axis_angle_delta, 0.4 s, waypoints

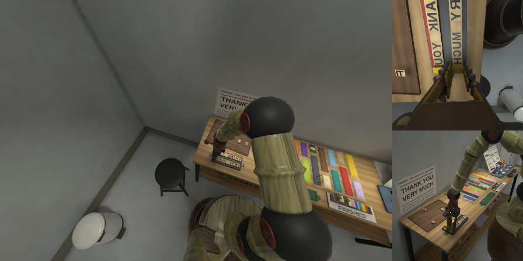R 431 173 60, 1 0 -100, -100 7 0, 25. Base. Camera 45 213 959, 53 14 -84, 26 -96 0

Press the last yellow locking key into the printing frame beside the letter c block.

position: -0.1 0.1 -0.5; rotation: -0.08 1.00 -0.03 0.1; gripper: 1.6
base: 0.0 0.0 0.0
